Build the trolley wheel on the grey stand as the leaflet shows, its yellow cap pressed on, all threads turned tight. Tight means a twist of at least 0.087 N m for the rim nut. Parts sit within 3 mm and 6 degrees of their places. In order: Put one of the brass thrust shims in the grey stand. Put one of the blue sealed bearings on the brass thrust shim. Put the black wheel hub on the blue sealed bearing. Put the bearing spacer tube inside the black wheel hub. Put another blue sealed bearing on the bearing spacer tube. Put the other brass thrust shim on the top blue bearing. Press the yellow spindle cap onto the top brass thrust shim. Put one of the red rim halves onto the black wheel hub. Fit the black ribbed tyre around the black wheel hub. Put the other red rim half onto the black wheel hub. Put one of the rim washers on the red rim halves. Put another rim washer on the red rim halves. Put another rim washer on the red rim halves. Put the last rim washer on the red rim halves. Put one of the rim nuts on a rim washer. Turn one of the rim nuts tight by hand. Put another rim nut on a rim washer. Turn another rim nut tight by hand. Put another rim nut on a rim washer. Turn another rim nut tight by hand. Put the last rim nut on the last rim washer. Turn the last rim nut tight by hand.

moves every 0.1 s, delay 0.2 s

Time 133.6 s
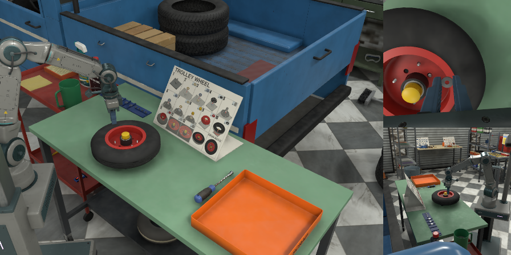C535 R420737589500600500468500595016e343642568

R502515490500501500500
R500509498
hold
hold
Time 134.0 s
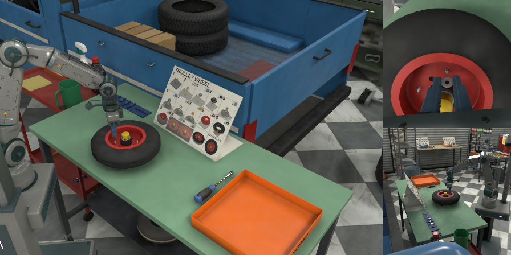C535 R421744581499600500469500595016e345643568

hold
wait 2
R500506500
R500513500
R500516500
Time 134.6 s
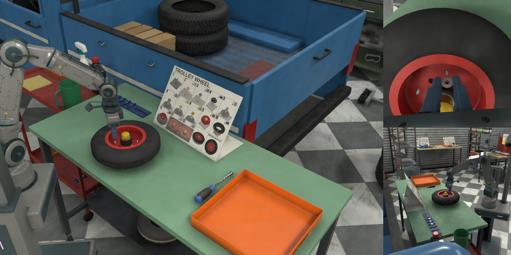C535 R421744581499600500469500595016e346643569

R500514499
R500511499
R500508500
R500507500
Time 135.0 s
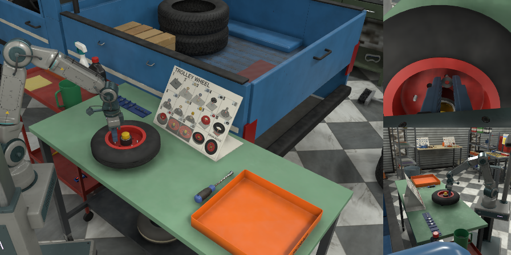C535 R421751581499600500469500595016e348644572

R500507500
hold
hold
hold
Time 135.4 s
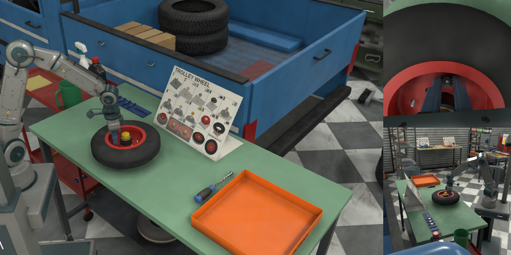C535 R421753581499600500469500595016e349645573

R500500500500500500510
R500500500500500500509
hold
hold
